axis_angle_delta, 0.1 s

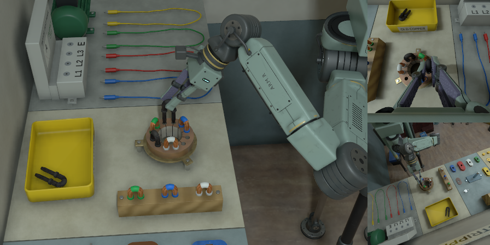R 642 148 124, 59 9 -80, 14 -99 0, 11. Base. Camera 559 1057 977, 4 -70 -71, -100 -7 1

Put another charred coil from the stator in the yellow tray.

position: 0.6 0.3 4.2; rotation: -0.28 -0.32 0.90 1.7; gripper: 0.0
base: 0.0 0.0 0.0
